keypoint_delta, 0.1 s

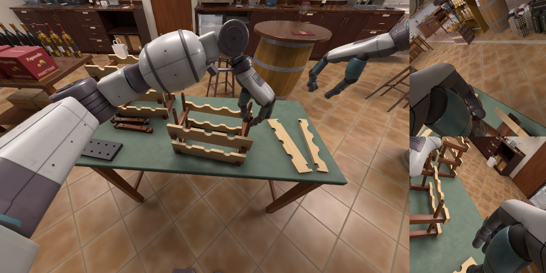R 399 258 425, 0 100 0, -58 0 82, 31, tips 21 32 153, 29 83 154, 5 84 155. L 165 342 365, 4 100 1, -84 3 55, 4, tips 22 -43 153, 30 -68 154, 6 -68 154. Base. Head 5 50. Camera 593, 0 77 64, 100 0 0

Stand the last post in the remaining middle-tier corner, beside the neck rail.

R500500500503500496498500503t500500500i500500500m500500500 L500509500504501497496501502t500489496i500505498m500509495 B500500500 E500500
